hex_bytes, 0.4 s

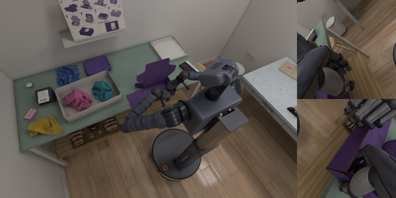R 281 1170 828, 15 94 32, -88 28 -40, 29, tips 15 28 123, 21 71 125, 4 72 125, -12 70 121, -28 72 109. L 202 1146 697, -5 99 12, -91 0 -42, 21, tips 15 -29 125, 21 -65 125, 4 -65 125, -12 -65 121, -27 -67 109. Base. Camera 2001, 5 85 53, 100 -6 0

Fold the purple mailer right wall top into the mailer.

8077D38208297FA7F8E7B80685A7ED7F67B47EB8017B37FA8007D68007FF7D6800800800800800800800C91800800800800800800800800800800800800800800800800800800
